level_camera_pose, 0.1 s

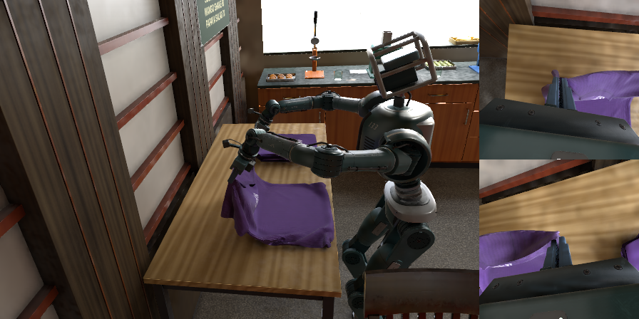R -4 800 1720, -58 81 -8, 5 14 99, 3. L -84 723 1230, -49 86 14, 33 3 94, 4. Base. Camera 1811, -3 46 89, 100 7 0
R499700680442581492505514599003 L479681558451586514533503594004 B500500500

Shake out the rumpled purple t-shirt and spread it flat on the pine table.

R492707681443582494506512599000 L472688559452587513532504595000
